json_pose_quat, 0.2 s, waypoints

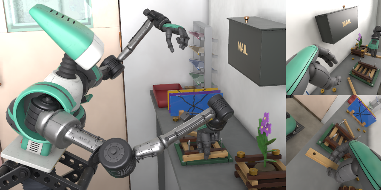R 616 -151 78, 0 0 -100, -23 97 0, 15, tips 15 33 123, 23 62 125, 7 62 124, -10 43 56, -22 42 51. L 522 315 353, 8 -57 -82, -86 37 -35, 32, tips 15 -23 125, 24 -70 126, 6 -70 126, -10 -40 66, -21 -39 60. Base. Camera 552 -1305 641, -11 95 -29, 99 10 -4
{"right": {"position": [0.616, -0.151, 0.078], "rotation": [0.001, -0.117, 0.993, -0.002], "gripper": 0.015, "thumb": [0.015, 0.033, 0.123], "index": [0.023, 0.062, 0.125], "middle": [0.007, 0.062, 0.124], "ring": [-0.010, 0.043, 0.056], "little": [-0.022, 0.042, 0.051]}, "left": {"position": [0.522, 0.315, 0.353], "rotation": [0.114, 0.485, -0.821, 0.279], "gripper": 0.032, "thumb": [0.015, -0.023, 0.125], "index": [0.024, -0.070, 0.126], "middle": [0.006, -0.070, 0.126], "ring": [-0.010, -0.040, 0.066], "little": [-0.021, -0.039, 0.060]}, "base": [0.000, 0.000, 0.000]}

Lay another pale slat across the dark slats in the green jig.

{"right": {"position": [0.610, -0.137, 0.112], "rotation": [0.001, 0.008, 1.000, 0.000], "gripper": 0.000, "thumb": [0.016, 0.039, 0.122], "index": [0.023, 0.059, 0.125], "middle": [0.006, 0.059, 0.123], "ring": [-0.010, 0.042, 0.056], "little": [-0.021, 0.041, 0.052]}, "left": {"position": [0.522, 0.315, 0.352], "index": [0.024, -0.069, 0.125], "middle": [0.006, -0.071, 0.126], "ring": [-0.010, -0.040, 0.065], "little": [-0.021, -0.039, 0.059]}}
